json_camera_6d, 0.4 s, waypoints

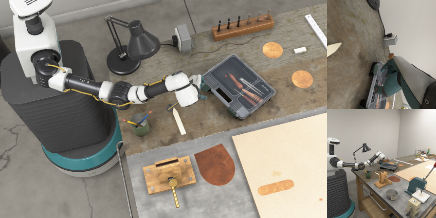R 166 -75 1724, 61 25 75, -30 -81 51, 29, tips 15 16 124, 15 77 125, 6 43 74, -10 40 66, -21 39 60. Camera 2506, -7 -46 -88
{"arm": {"position": [0.166, -0.075, 1.724], "rotation": [-0.733, 0.536, 0.419, -0.295, -0.805, 0.514], "gripper": 0.029, "thumb": [0.015, 0.016, 0.124], "index": [0.015, 0.077, 0.125], "middle": [0.006, 0.043, 0.074], "ring": [-0.010, 0.040, 0.066], "little": [-0.021, 0.039, 0.060]}}

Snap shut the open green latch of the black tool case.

{"arm": {"position": [0.175, -0.079, 1.740], "rotation": [-0.733, 0.536, 0.419, -0.295, -0.805, 0.514], "gripper": 0.029, "thumb": [0.015, 0.016, 0.124], "index": [0.015, 0.077, 0.125], "middle": [0.006, 0.044, 0.075], "ring": [-0.010, 0.040, 0.066], "little": [-0.021, 0.039, 0.060]}}
